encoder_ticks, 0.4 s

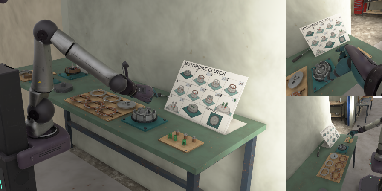R joints 62 10 13 117 81 39 -48, 480 -222 188, 54 54 -64, 70 -71 0, 72, tips 15 -12 123, 16 106 124, 7 43 74, -10 40 66, -21 39 60. Torso joints 616. Base. Camera -635 -1314 787, 66 66 -36, 70 -71 0
2755,2164,2202,3378,2974,2497,1497,72,15,-12,123,16,106,124,7,43,74,-10,40,66,-21,39,60,616,0,0,2048

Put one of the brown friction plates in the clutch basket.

2754,2166,2202,3379,2978,2496,1491,71,15,-12,123,15,106,124,6,44,75,-10,40,67,-21,38,60,572,0,0,2048
